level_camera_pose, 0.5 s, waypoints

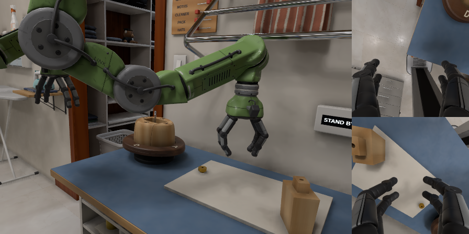R 184 224 649, -1 100 1, -100 -1 -4, 53, tips 18 -34 146, 18 35 147, -18 35 147, -18 -34 146. L -418 153 881, 0 100 0, 92 0 -39, 126, tips 18 74 147, 18 -74 147, -18 -74 147, -18 74 147. Base. Camera 403, 1 21 98, 100 -4 0
R546556412499600501400499496053t500500500i500500500m500500500r500500500 L396538470500600500592500461126t500500500i500500500m500500500r500500500 B500500500

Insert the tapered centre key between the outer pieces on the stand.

R579560390500600500401500514054i500501500r500499500
